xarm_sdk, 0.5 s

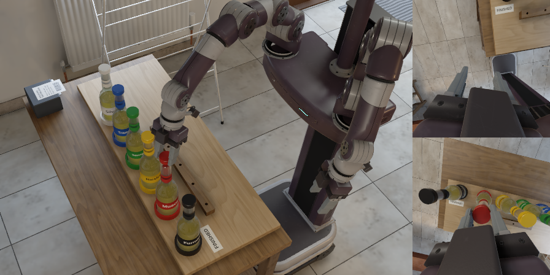R 608 -1 325, 23 11 -97, 39 -92 -1, 40. L 305 346 336, 19 -8 -98, -35 -94 1, 60. Base. Camera 986 795 1478, -35 -53 -77, -86 51 4
right.set_servo_cartesian([608.2, -1.3, 324.7, -179.3, -14.8, 22.7])
right.set_gripper_position(364)
left.set_servo_cartesian([305.2, 346.3, 335.7, 179.6, -11.8, -20.4])
left.set_gripper_position(543)
base.move(0.0, 0.0, 0.0)

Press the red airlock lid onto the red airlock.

right.set_servo_cartesian([610.8, -3.6, 320.8, -179.5, -15.2, 22.5])
right.set_gripper_position(276)
left.set_servo_cartesian([304.5, 346.8, 335.7, 179.6, -11.7, -20.4])
